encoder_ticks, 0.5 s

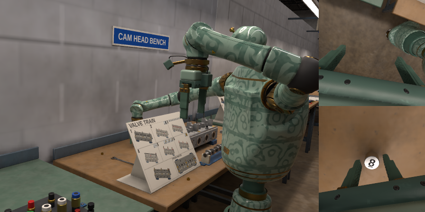R joints 62 54 -68 55 -129 88 63, 508 -511 31, 0 -1 -100, -100 -1 0, 48. L joints 131 65 -104 102 -120 132 -51, 425 364 388, 0 0 -100, -64 -77 0, 110. Torso joints 369. Base. Camera 661 1163 534, -16 -97 -16, -99 16 6
2754,2663,1269,2679,586,3048,2770,48,3533,2784,869,3207,682,3552,1471,110,369,0,0,2048

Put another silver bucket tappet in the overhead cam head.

2754,2658,1269,2671,587,3045,2767,4,3533,2784,869,3206,683,3551,1471,110,369,0,0,2048
